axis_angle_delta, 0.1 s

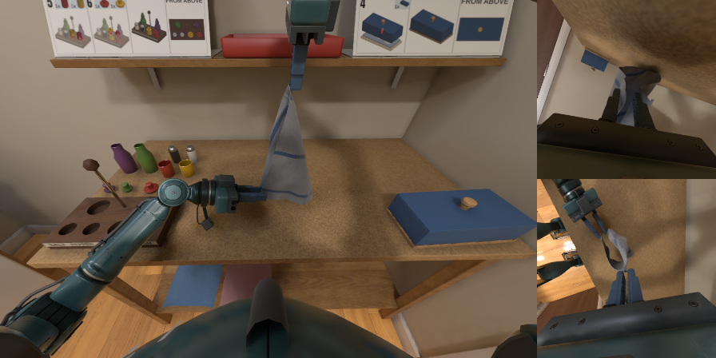R 488 -52 392, 21 0 -98, 98 -1 21, 6. L 455 21 123, 24 -93 -28, 93 31 -21, 23. Base. Head 0 41. Camera 113 0 476, 75 0 -66, 0 -100 0

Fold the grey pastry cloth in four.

right position: 0.0 0.0 0.0; gripper: 0.6
left position: 0.1 -0.4 -0.2; rotation: 0.54 0.38 0.75 0.1
base: 0.0 0.0 0.0
head: 0.1 0.0
